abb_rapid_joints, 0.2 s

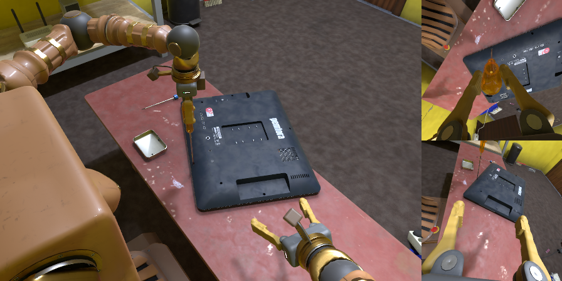R joints 129 42 8 115 58 -35 19, 434 -180 219, 27 84 -47, 96 -25 9, 100. L joints 87 42 99 108 89 97 -147, 443 177 250, 0 0 -100, 54 84 0, 31. Torso joints 70. Camera 111 -383 846, 39 55 -74, 81 -59 -1
T_ROB_R: MoveAbsJ [129.5,42.0,7.9,115.1,57.8,-35.5,19.0], vmax, fine, tool0;
T_ROB_R: g_MoveTo 100.0;
T_ROB_L: MoveAbsJ [86.8,42.2,99.1,108.0,88.8,96.9,-147.5], vmax, fine, tool0;
T_ROB_L: g_MoveTo 31.4;
Set_torso [70.4];

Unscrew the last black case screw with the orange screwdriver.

T_ROB_R: MoveAbsJ [129.9,41.9,7.8,115.3,57.7,-35.6,19.2], vmax, fine, tool0;
T_ROB_L: MoveAbsJ [87.4,42.3,98.7,107.8,89.3,96.8,-167.0], vmax, fine, tool0;
T_ROB_L: g_MoveTo 21.9;
Set_torso [68.7];
